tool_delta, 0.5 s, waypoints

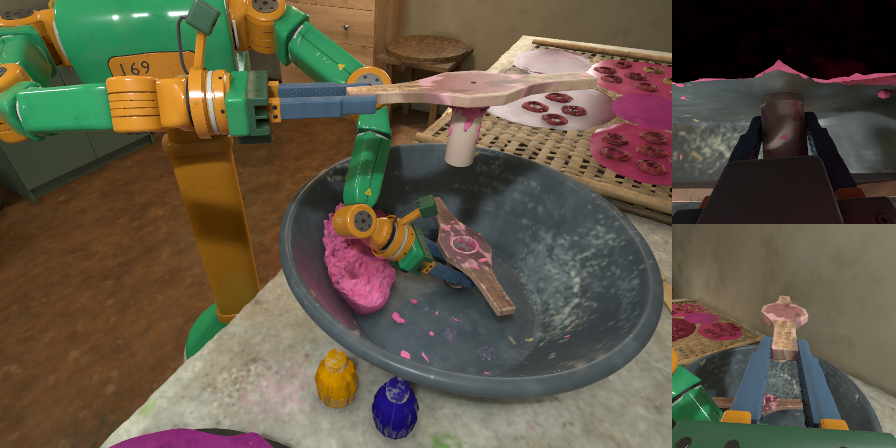R 24 167 422, 99 4 13, 13 0 -99, 25. L 209 507 496, 83 56 8, -10 1 99, 43. Camera 537, -1 63 78, 100 2 0

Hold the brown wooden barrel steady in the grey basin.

R500500500500501500475 L494500496500499501490
